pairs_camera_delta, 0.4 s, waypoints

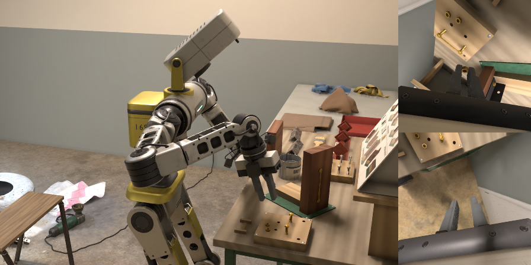R 187 173 1348, 30 92 25, 85 -14 -51, 24. L 238 169 1632, 54 83 -10, 10 6 99, 12. Base. Camera 1667, 0 -94 -33

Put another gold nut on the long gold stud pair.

R: position x=+0 y=+0 z=+0 rotation rx=+0.4 ry=+0.0 rz=+0.0 | L: position x=+20 y=-42 z=+59 rotation rx=-31.0 ry=-23.7 rz=-6.2 grip=-4 | base forward=+0 left=+0 turn_left=+0.0
